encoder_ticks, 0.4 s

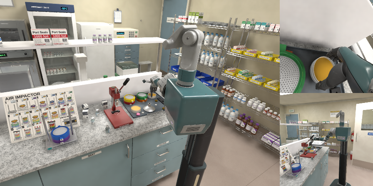R joints -41 42 75 59 29 -58 35, -27 -827 38, 0 1 -100, -22 -97 -1, 84, tips 15 -3 125, 21 96 126, 4 96 125, -12 97 121, -28 97 106. Torso joints 838. Base. Camera 370 620 789, -17 -88 -45, -99 16 5
1586,2526,2906,2721,2382,1388,2445,84,15,-3,125,21,96,126,4,96,125,-12,97,121,-28,97,106,838,0,0,2048

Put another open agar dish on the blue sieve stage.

1590,2526,2902,2712,2380,1396,2443,67,15,6,125,21,90,125,4,94,125,-12,91,121,-28,92,108,838,0,0,2048
